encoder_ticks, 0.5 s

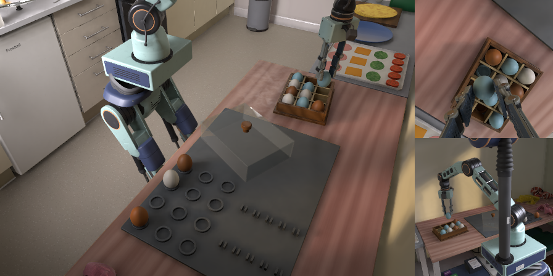R joints -23 43 -12 69 8 68 51, 614 173 147, 1 0 -100, -63 -78 0, 38. Torso joints 374. Base. Camera 729 -857 720, -36 65 -67, 88 48 0
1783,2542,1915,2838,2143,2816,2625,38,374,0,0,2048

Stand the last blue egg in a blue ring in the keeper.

1787,2552,1917,2853,2145,2791,2619,36,374,0,0,2048
